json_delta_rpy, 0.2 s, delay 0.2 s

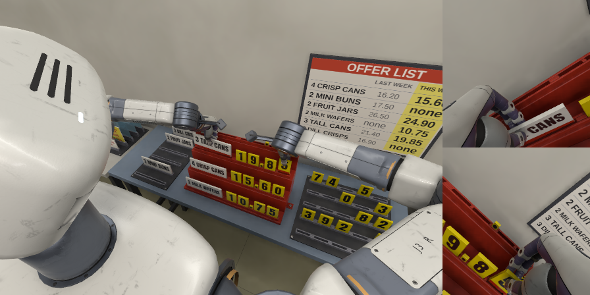R 579 -125 1012, 6 -3 -100, 99 11 6, 2, tips 15 36 125, 24 55 126, 7 52 126, -10 41 59, -22 40 53. L 581 151 1011, 7 2 -100, -99 -9 -7, 1, tips 14 -37 124, 23 -52 125, 7 -54 125, -10 -43 56, -22 -42 51. Base. Camera 25 -206 1571, 64 37 -67, 44 -90 -8

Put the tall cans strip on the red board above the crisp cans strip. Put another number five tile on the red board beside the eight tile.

{"right": {"position": {"x": 0.1, "y": 0.1, "z": -4.6}, "grip": 0.00}, "left": {"position": {"x": 0.0, "y": -0.3, "z": -3.4}, "grip": 0.00}}
